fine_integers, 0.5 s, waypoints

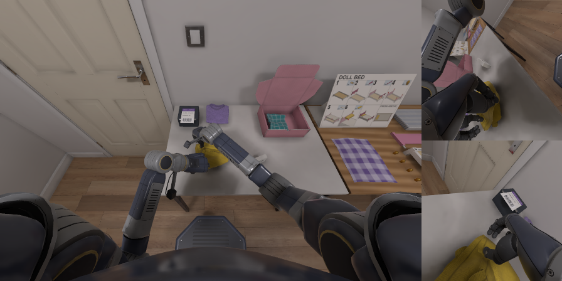R 534 62 820, 0 0 -100, 87 49 0, 29, tips 15 25 124, 23 68 125, 6 69 125, -10 40 66, -21 40 59. L 358 49 878, 30 3 -95, -8 100 0, 0, tips 11 -47 123, 22 -45 124, 4 -56 126, -13 -47 122, -28 -48 110. Base. Head 0 56. Camera 104 0 1486, 56 0 -83, 0 -100 0
53383,6212,82023,-15821,-27132,70,2862,1514,2496,12401,2342,6849,12544,611,6866,12539,-1007,4048,6576,-2145,3954,5945,35823,4934,87788,-1142,28291,203,0,1097,-4725,12311,2170,-4549,12403,409,-5618,12621,-1258,-4708,12167,-2795,-4849,10950,0,0,0,-3,9781

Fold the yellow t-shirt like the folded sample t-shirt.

53298,6152,80734,-15846,-27219,-4,2966,1507,2438,12382,2344,6875,12609,611,6897,12607,-952,4060,6641,-2117,3959,5954,35814,4940,87797,-1119,28302,212,0,1681,-6448,11591,1986,-3740,12045,478,-4670,12156,-1259,-4707,12169,-2786,-4846,10950,-2,-12,-1,-4,9781
